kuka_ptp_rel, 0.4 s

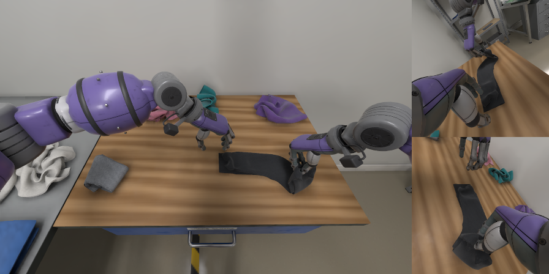R joints 92 79 -83 122 73 -56 10, 405 -274 875, -20 -14 -97, 79 56 -24, 0, tips 14 36 125, 20 52 126, 3 52 125, -12 47 122. L joints 98 32 -82 101 86 -55 -21, 465 -25 903, 0 0 -100, -10 99 0, 48, tips 15 -15 124, 21 -79 126, 4 -79 125, -13 -79 122. Torso joints 425. Base. Head 0 50. Camera 165 0 1303, 64 0 -77, 0 -100 0

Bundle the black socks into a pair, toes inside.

R: PTP_REL {A1 1.73, A2 -8.36, A3 -2.32, A4 -7.00, A5 0.19, A6 -4.38, A7 -0.89}
R: GRIP(0.0)
L: GRIP(48.4)
